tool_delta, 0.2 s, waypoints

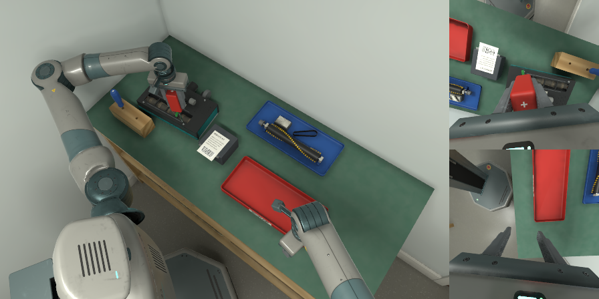R 138 1032 201, 0 100 0, 76 0 65, 72. L -257 1083 734, 0 100 0, -98 0 21, 42. Base. Camera 1297, -6 89 44, 100 7 0

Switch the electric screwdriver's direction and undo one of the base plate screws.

R500500500 L501500501500500500490 B500500500
